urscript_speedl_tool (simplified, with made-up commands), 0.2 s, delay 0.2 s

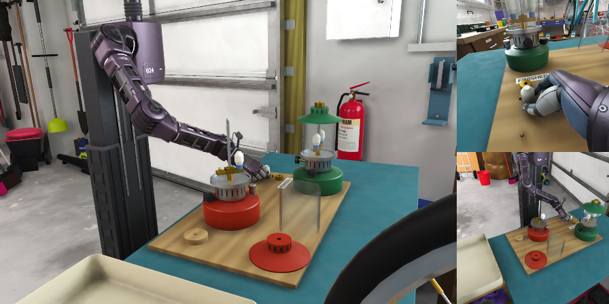R 114 438 1196, 59 71 39, 55 0 -84, 5, tips 14 26 105, 13 51 105, 5 36 60, -8 34 53, -18 33 48. Base. Camera 1281, -1 28 96, 100 4 0

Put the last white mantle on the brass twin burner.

speedl(in_tool([0.015, 0.000, -0.019, 0.00, 0.00, 0.00]), a=5)
rq_move(255)
set_thumb([0.000, 0.000, 0.000])
set_index([0.000, 0.000, 0.000])
set_middle([0.000, 0.001, -0.006])
set_ring([0.002, 0.005, -0.007])
set_little([-0.001, 0.005, -0.008])
set_base([0.000, 0.000, 0.00])
